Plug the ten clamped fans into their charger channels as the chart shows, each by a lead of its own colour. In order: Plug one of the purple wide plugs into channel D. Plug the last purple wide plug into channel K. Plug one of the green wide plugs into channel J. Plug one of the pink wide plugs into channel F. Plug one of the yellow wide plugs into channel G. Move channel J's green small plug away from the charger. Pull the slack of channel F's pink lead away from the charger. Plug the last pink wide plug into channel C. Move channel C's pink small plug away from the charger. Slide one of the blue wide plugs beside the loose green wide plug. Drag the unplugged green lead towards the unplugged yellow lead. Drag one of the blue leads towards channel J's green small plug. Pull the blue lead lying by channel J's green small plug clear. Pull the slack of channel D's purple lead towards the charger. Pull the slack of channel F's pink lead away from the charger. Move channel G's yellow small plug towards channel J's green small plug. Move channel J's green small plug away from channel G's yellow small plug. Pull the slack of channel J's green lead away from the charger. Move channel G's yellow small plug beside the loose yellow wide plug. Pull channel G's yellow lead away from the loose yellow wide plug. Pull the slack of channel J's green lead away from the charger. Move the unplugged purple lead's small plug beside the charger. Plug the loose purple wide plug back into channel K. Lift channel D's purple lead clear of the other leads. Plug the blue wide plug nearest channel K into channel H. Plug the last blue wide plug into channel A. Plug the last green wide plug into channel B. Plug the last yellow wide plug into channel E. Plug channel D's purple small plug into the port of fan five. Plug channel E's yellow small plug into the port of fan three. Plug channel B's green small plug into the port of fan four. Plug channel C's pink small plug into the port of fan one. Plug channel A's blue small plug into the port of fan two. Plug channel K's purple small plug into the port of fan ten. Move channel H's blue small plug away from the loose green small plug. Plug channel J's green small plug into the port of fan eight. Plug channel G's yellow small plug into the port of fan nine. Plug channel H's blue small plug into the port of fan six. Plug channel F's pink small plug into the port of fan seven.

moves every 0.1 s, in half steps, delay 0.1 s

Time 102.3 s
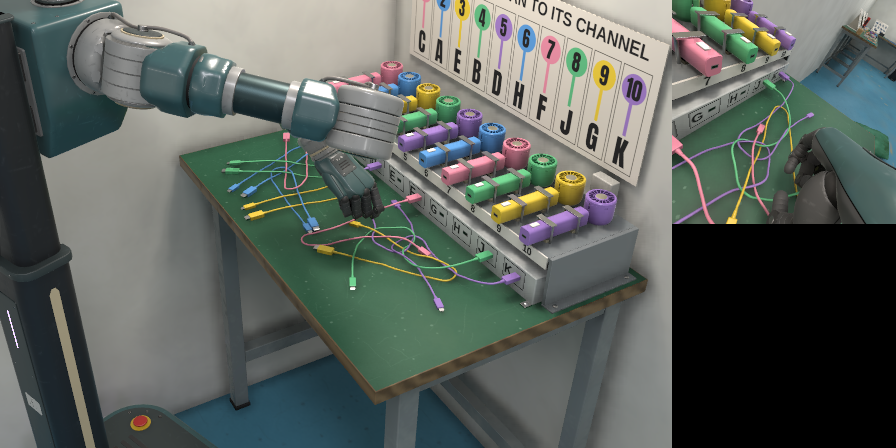C533 R513706573515598515567501425011t517529606i518565607m507544574r490540566l479539559e510628513

Re498528486
Re498524488
Re499522490
Re499524490
R498500499e499522490
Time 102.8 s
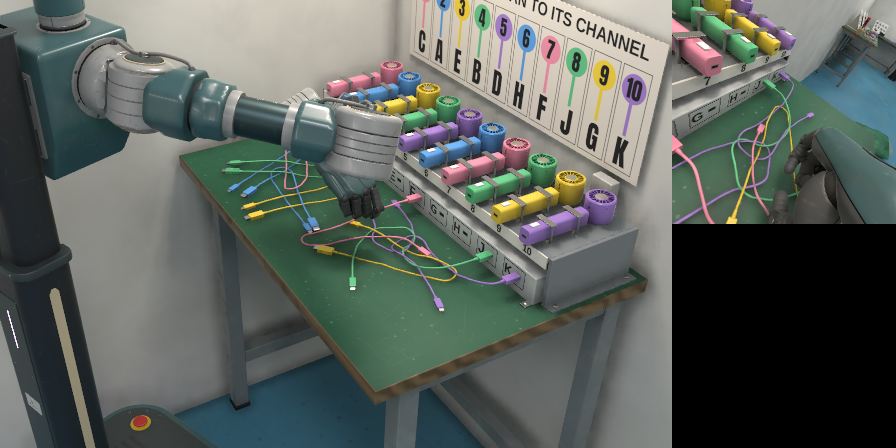C533 R513706573515598515567501425011t517529606i518565607m507544574r490540566l479539559e510635510

Re500518492
hold
R498500501
hold
hold
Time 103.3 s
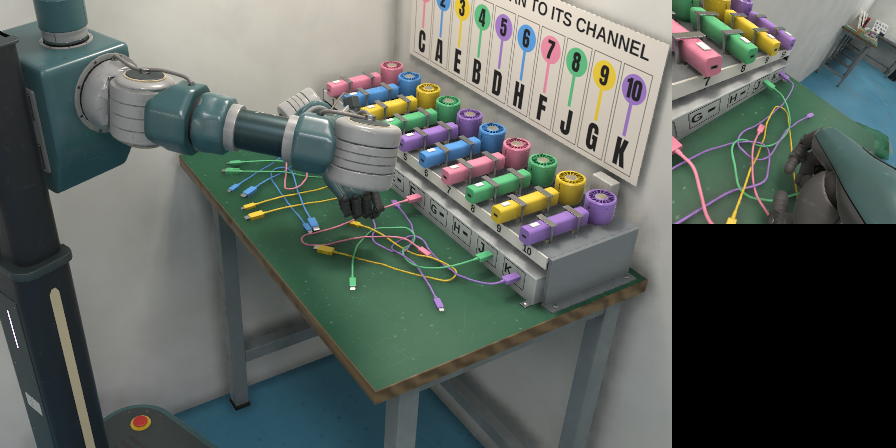C533 R513706573515598515567501425011t517529606i518565607m507544574r490540566l479539559e510638509

hold
R493500496500474500500
R488502493500448500500
R484502488500434500500
R484502490500434500500
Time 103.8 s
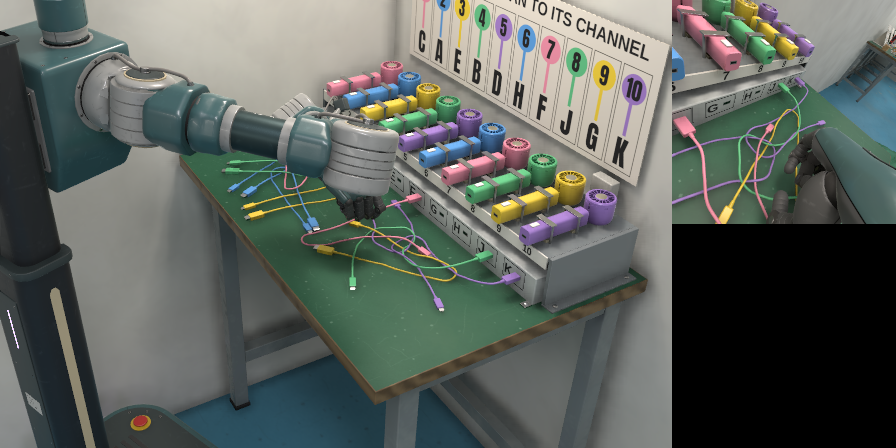C533 R512706572511598518582501443011t517529606i518565607m507544574r490540566l479539559e509638504

R487502491500434500500
R487502491502434499500
R485502492502434499500
R485502492502434499500
R485502492500434500500
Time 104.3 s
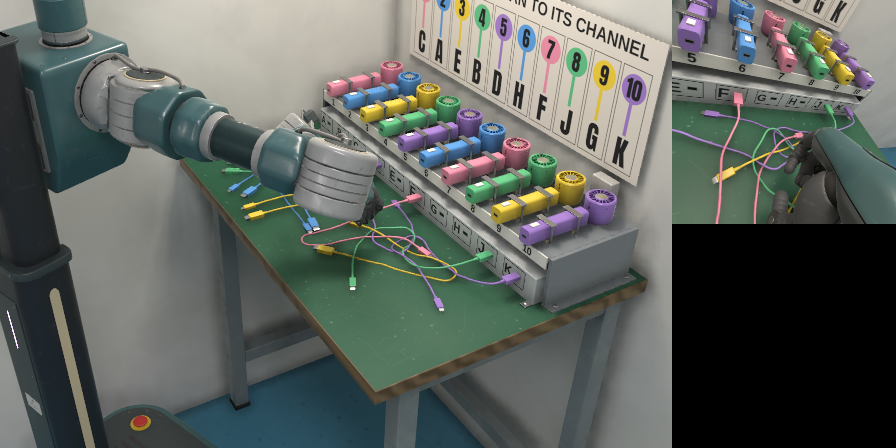C533 R508707570499598520600502498011t517529606i518565607m507544574r490540566l479539559e500635485

R487504491500434500500e444488431
R488502493502434499500e446490439
R488502493502434499500
R485502492500434500500
R485504492501436502500
